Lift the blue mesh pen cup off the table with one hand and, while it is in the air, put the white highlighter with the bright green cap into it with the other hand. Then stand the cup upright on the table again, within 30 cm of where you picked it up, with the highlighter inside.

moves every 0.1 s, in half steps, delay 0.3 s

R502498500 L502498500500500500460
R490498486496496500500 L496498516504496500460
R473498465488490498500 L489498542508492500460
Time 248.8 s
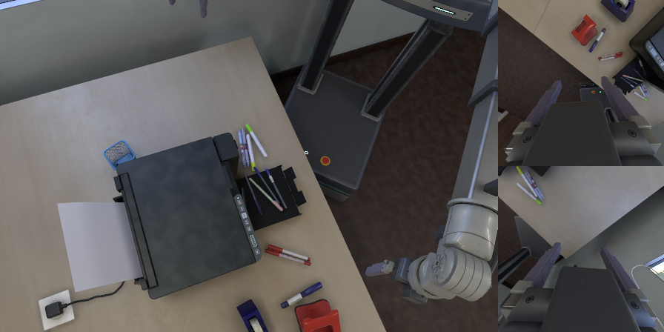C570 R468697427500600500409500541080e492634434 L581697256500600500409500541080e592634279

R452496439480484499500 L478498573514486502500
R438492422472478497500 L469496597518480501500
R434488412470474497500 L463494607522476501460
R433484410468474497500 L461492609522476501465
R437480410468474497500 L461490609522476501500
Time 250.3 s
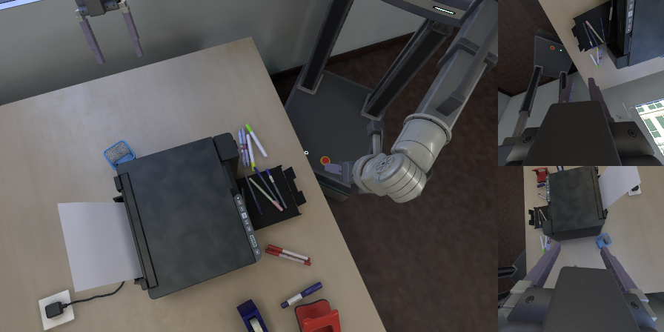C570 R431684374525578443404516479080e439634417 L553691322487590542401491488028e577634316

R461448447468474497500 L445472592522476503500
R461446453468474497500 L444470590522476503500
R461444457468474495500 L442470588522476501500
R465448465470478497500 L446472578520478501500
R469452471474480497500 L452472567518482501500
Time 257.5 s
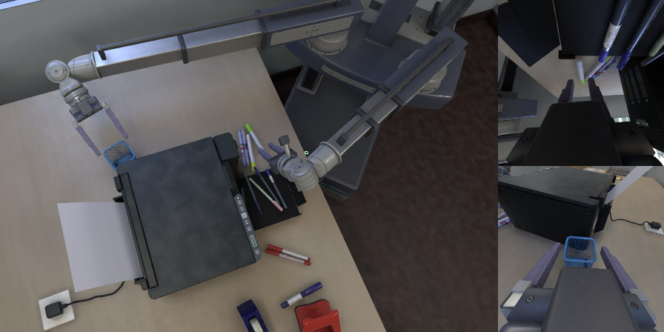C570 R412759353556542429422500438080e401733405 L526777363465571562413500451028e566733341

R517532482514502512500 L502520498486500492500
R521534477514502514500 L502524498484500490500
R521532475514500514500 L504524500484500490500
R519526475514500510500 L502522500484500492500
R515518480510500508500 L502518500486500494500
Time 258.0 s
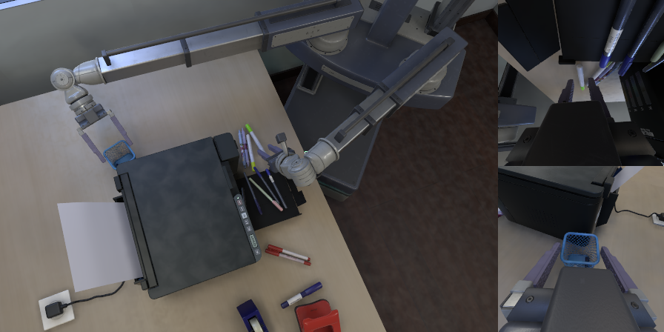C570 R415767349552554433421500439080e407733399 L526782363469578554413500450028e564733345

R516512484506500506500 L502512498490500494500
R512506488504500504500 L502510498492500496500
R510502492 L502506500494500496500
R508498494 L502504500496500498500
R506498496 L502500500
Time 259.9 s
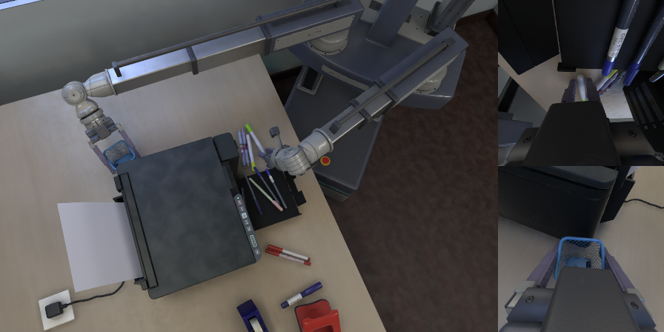C570 R420772343548562439421500438074e413733391 L526787363475586544413500451020e562733351

hold
L502498500500500500497
hold
L502498500500500500497
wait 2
R502494500 L502496500
R502486500e500488500 L502486500e502488502
R502472500e500474500 L502472500e502474500
R502456500e500462500 L502458500e502462500
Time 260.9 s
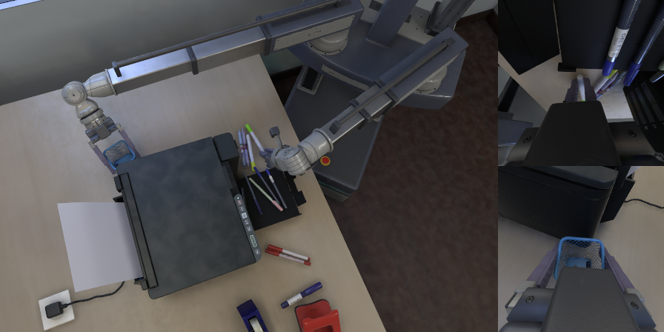C570 R420772343548563439421500438073e413733391 L526787363475586544413500450012e562733351

R502444500e498454502 L502446500e502454498
R502436500e496452504 L502436500e504452494
R502438500e496452504 L502438500e504452494
R502440500e498452502 L502440500e504452498
R502444500e500452500 L500442500e502452500
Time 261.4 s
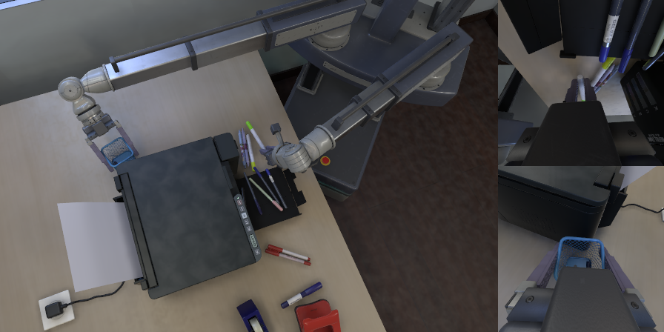C570 R420764343548562438421500438073e413723392 L526779363475586544413500451012e562723350

R502444500e500454502 L502442500e502454500
R502444500e500452500 L502442500e502452500
R502444500e500454500 L502442500e502454500
R502444500e500452500 L502442500e502452500
R502442500e500452500 L502442500e502452500
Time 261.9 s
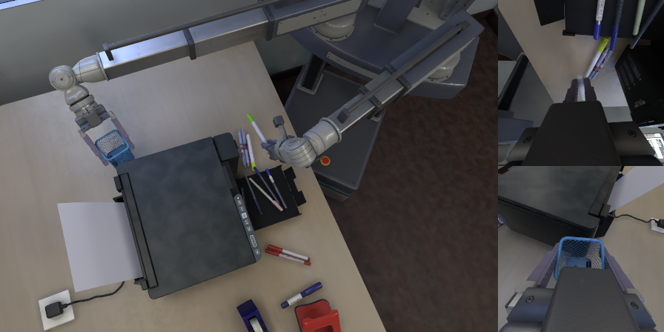C570 R420751343549561438421500438073e413711392 L526766363475585545413500451012e562711350

R502442500e500452502 L502440500e502452500
R502444500e500452500 L502442500e502452500
R502450500e502454498 L502450500e500454504
R504462500e504458496 L502460500e498458508
R504478500e504476498 L502476500e500476506
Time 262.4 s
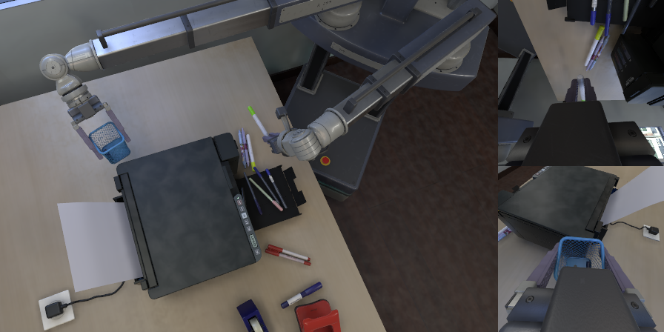C570 R420738343549561438421500438073e413698392 L526753363475585545413500451012e562698350

hold
hold
L490498498496504510500
R502496502 L476494497493508518500
R504496506 L462490495491512526500
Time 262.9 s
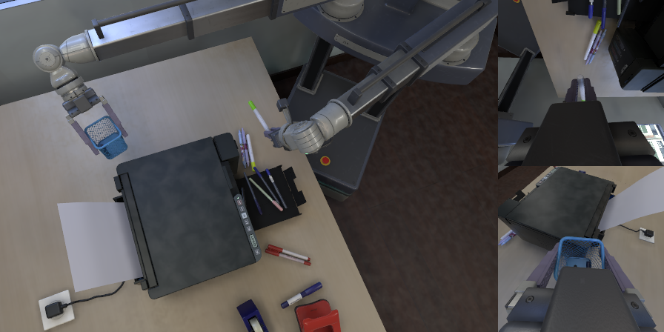C570 R420732343548563439421500438073e413693391 L526747363475586544413500451012e561693351

R506496508500502500500 L454486495489516532500
R508496512 L450484495485518536500
R508496514500504500500 L450480495483518536500
R510496518 L450478495483516534500
R511496522500504502500 L452476497483516534500
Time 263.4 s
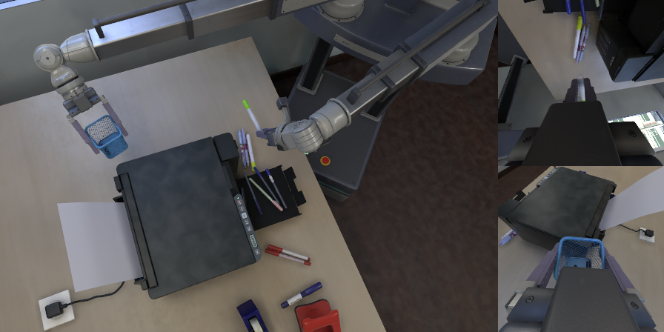C570 R420732344548562438421500439073e414693393 L518745361463584540411480460012e561693352

R513498526500504502500 L454474497481516535500
R513496528500506500500 L454472499479514535500
R515496528500506500500 L454470499479514535500
R515496530500506500500 L454468501479514535500
R517498530500506500500 L456466501479514533500
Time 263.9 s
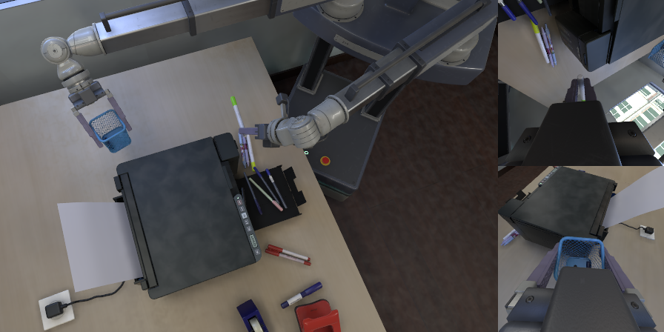C570 R422732350545562437419500442073e418693399 L505740360444576534417449479012e560693354

R515498532500506500500 L460464503477512533500
R515498534500506500500 L460462503475512533500
R517496536500506500500 L462462505475512533500
R519496533500506500500 L464462505475512531500
R517498534500506500500 L466460507475510531500
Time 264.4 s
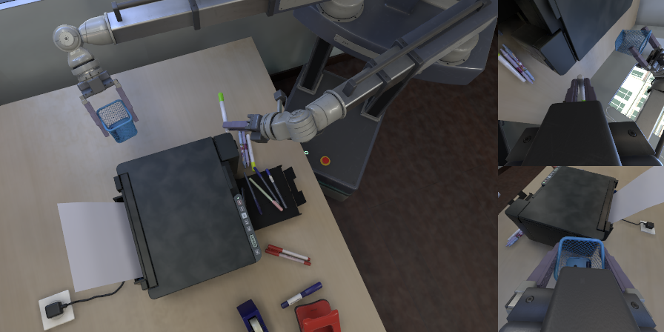C570 R425732357542562434416500446073e424693408 L493733361428564528434425501012e559693358

R517498536500506500500 L466458509473510531500
R517498536500506500500 L466458511471510531500
R517496536500506500500 L468458511471510529500
R515496536500506500500 L470458513471510529500
R515498534500506500500 L474460515469508527500
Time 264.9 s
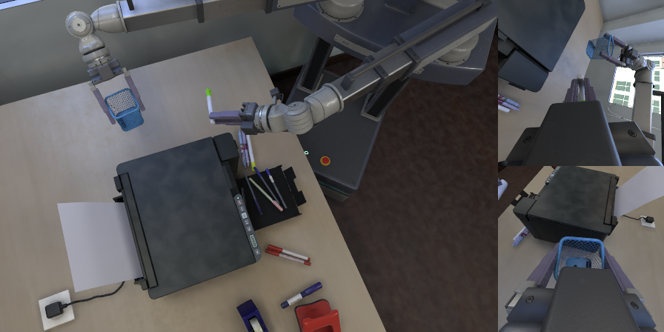C570 R429732366538562432413500451073e430693417 L484724362416549522457414525012e557693363

R517498532500506500500 L474460517469508527500
R515498530500506500500 L476460517469508527500
R515496530500506500500 L477458519467508527500
R513498528500506500500 L479460521467506525500
R513498526 L479462523467506523500
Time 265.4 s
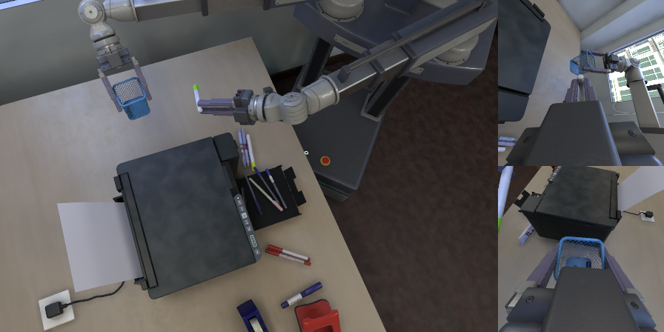C570 R433732375535562430410500456073e436693425 L476714366408534518480417551012e555693368

R511498524500504500500 L481462525465506523500
R511498522500504500500 L481464525465506523500
R510496518500504500500 L483464526465506521500
R510496516500504500500 L481466529465506521500
R508498514 L481468529463504521500
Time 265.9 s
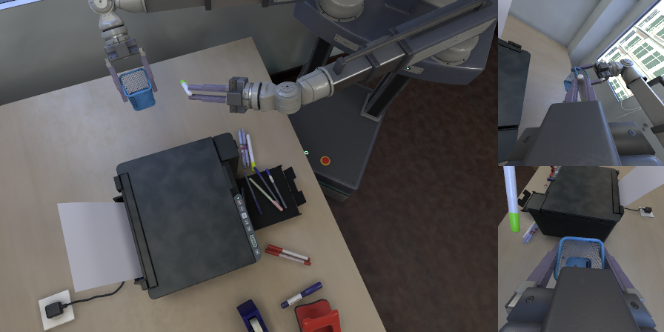C570 R435732382532562428408500460073e441693432 L470705372403519516499434575012e553693374

R506498512 L481470531463504519500
R504498508 L479472533463504519500
L473476535462504517500
R502498502500502500500 L459478539460502515500
R502496500 L445486542460502513500
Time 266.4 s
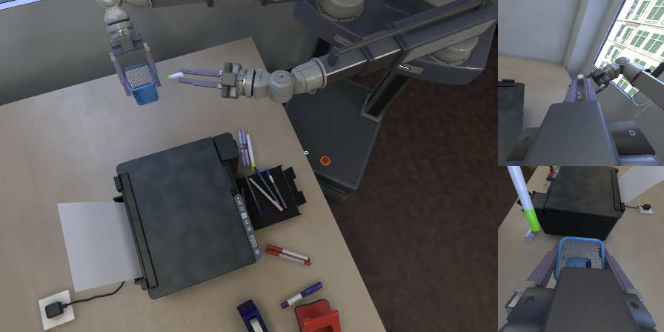C570 R437732385530562428408500462073e443693435 L464698379402508515511462592012e549693380

L431508540464502501500
L425534536470502489500
L437554524479502479500
L452564513487502470500
L468564505493500470500
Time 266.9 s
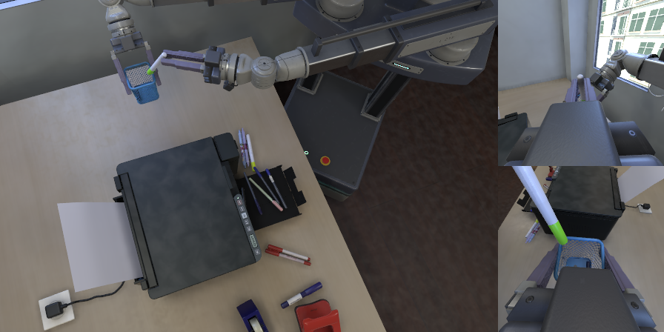C570 R437732386529562427407500463073e444693435 L451697389401506516515494599012e535693387

L474556505495500474500
L480546505497500476500
L482540501497500480500
L486532500498500484500
L490522500498500488500
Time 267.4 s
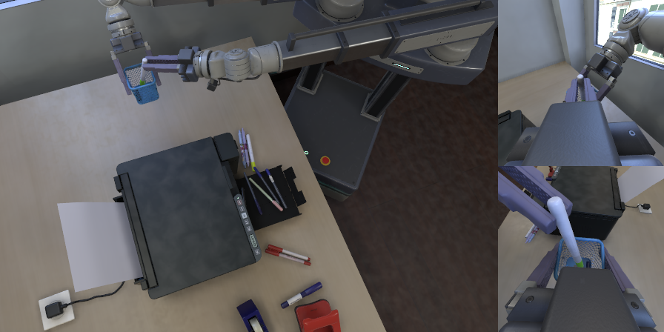C570 R437732386529562427407500463073e444693435 L440712392406530515516500599012e522693389

L496512500
hold
L502498500500500500500
hold
R502498500
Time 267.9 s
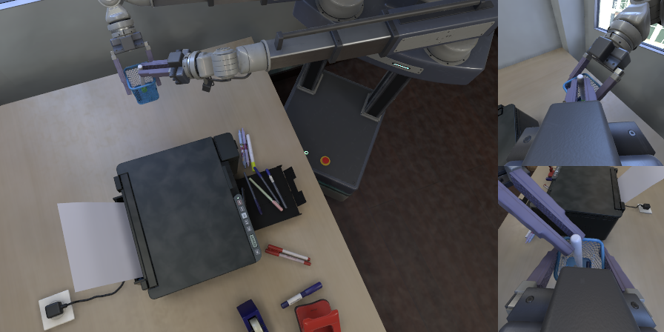C570 R437732386529562427407500463073e444693435 L437718392409540515516500599012e518693389

hold
L502498500500500500528
hold
hold
hold
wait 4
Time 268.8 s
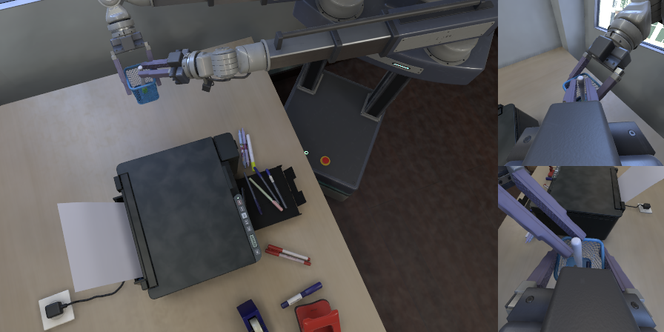C570 R437732386529562428407500463073e444693435 L437718392410540515516500599025e518693390

hold
hold
L504496498
L512494498500500502500
L524490495500500504500
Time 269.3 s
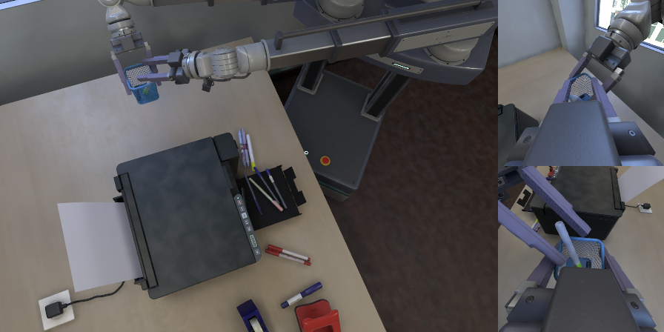C570 R437732386529562428407500463073e444693435 L437718392410540515516500599040e518693390

L540484493502500506500
L552480491502500508500
L566476488502500510500
L572472488502500512500
L570472488502500512500
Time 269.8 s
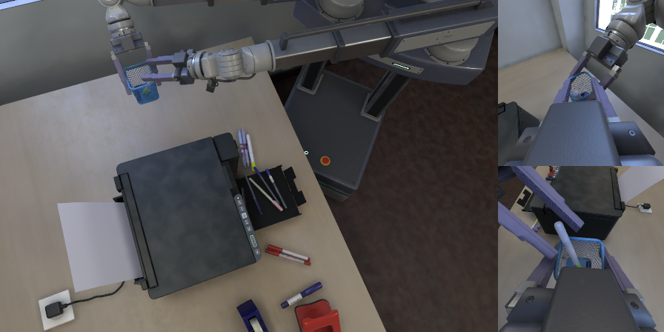C570 R437732386529562428407500463073e444693435 L442716392408537515516500599040e525693389

L560476490502500510500
L544482493500500508500
L532486495500500506500
L518492495
hold
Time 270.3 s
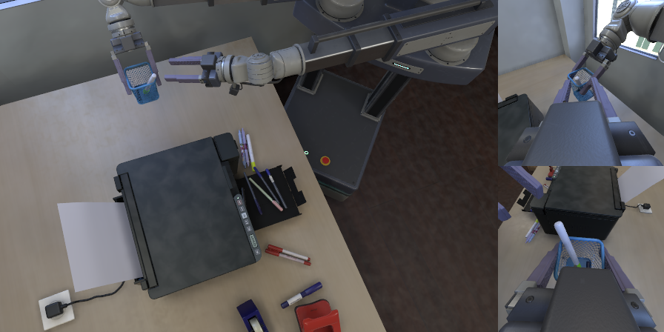C570 R437732386529562428407500463073e444693435 L458711389405529515516499599040e542693387

hold
hold
hold
R502500500 L502500500
R502508500e500512500 L502508500e500512500
R502522500e500524500 L502522500e500524500
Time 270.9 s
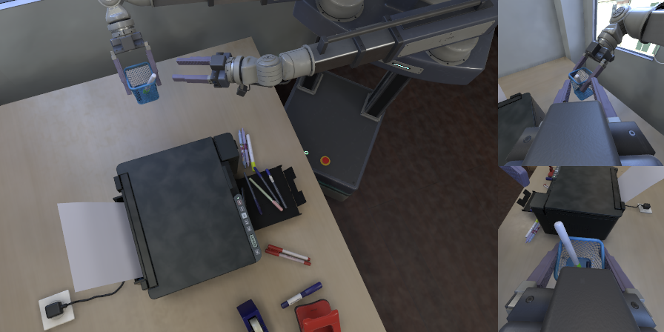C570 R437732386529562428407500463073e444693435 L461710389405527515516500599040e544693387

R502536498e500538500 L502536498e500538500
R502548498e500546498 L502548498e498546500
R502558500e502548496 L502558498e498548500
R502558500e502548496 L502558500e498548500
R502552500e500546498 L502552500e498546500
